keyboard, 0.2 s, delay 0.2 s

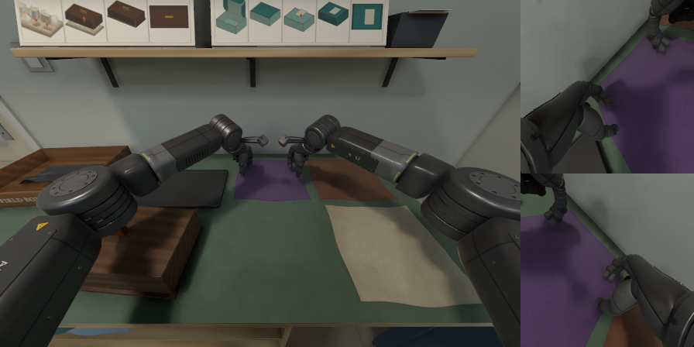R 132 378 546, 0 100 1, -20 -1 98, 45, tips 15 17 124, 24 77 125, 6 77 125, -10 40 66, -21 39 59. L -57 377 548, 0 100 1, -22 1 -98, 45, tips 14 -17 125, 24 -77 126, 6 -77 125, -10 -40 66, -21 -39 60. Base. Head 0 26. Camera 411, 0 59 81, 100 0 0

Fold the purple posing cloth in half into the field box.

R> f1 L> f1
